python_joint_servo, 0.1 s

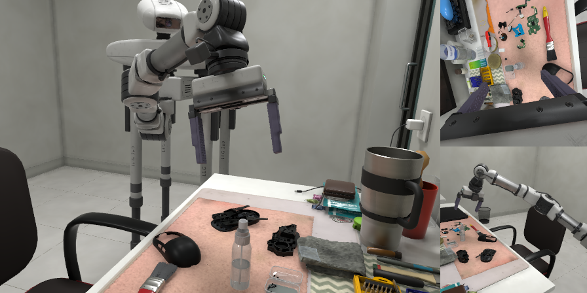R joints -16 115 -85 40 -85 90 -122, 809 447 967, 31 25 -92, 4 -97 -25, 110. Torso joints 397. Camera 1283 562 1092, -93 -28 -24, -30 95 4
arm.servo_j([-0.277, 2.002, -1.479, 0.701, -1.485, 1.570, -2.126])
arm.gripper.move(0.110)
torso.move(0.397)

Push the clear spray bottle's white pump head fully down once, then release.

finish()
